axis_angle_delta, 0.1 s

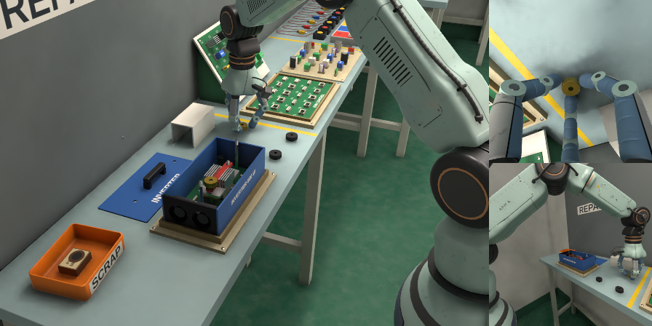R 477 -305 16, -1 0 -100, 87 50 0, 27, tips 0 -22 146, 19 11 146, -18 11 146. Base. Camera 48 700 613, 33 -77 -54, -92 -39 0

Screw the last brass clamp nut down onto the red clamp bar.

position: 0.0 0.0 0.0; gripper: 2.0; thumb: 0.0 0.4 0.1; index: -0.3 -0.2 0.2; middle: 0.3 -0.2 0.1
base: 0.0 0.0 0.0
